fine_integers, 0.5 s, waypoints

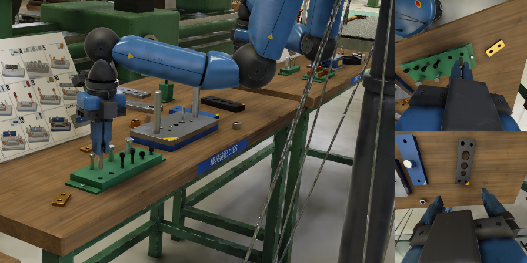R 356 -401 160, 7 -4 -100, -3 -100 4, 94. L 451 377 93, 0 0 -100, 61 79 0, 9. Base. Camera -127 1456 529, 30 -90 -30, -94 -33 7
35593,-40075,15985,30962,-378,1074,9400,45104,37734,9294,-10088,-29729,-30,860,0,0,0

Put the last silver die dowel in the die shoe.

35592,-40101,15975,30965,-379,1074,9400,46411,31019,12891,-18561,-25447,-160,0,-2,0,-2
